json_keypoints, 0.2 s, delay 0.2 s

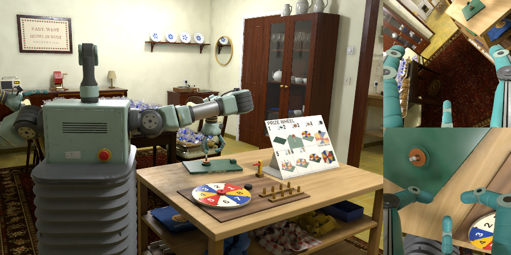R 363 -505 116, 2 0 -100, -95 -31 -2, 48, tips 0 -32 133, 28 16 133, -28 16 133. L 435 309 318, 39 -85 -35, -92 -33 -21, 142, tips 0 82 147, 71 -41 147, -71 -41 147. Base. Camera -1226 -270 572, 97 -9 -20, -8 -100 2
{"right": {"points": [360.8, -505.0, 236.1, 395.6, -494.2, 116.8, 330.9, -515.2, 115.4], "thumb": [0.0, -32.1, 133.1], "index": [27.5, 15.9, 133.0], "middle": [-27.9, 16.2, 133.1]}, "left": {"points": [388.1, 411.4, 359.6, 360.2, 282.3, 300.3, 509.2, 336.0, 334.7], "thumb": [0.0, 82.0, 146.6], "index": [71.1, -41.0, 146.5], "middle": [-71.1, -41.0, 146.5]}, "base": [0.0, 0.0, 0.000]}

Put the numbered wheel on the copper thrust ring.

{"right": {"points": [331.4, -503.9, 235.1, 364.9, -493.5, 115.4, 299.8, -514.6, 114.9], "thumb": [0.0, -32.2, 133.1], "index": [27.7, 16.1, 133.1], "middle": [-28.1, 16.3, 133.2]}, "left": {"points": [390.3, 412.3, 358.8, 362.3, 283.1, 299.5, 511.4, 336.9, 333.6]}}
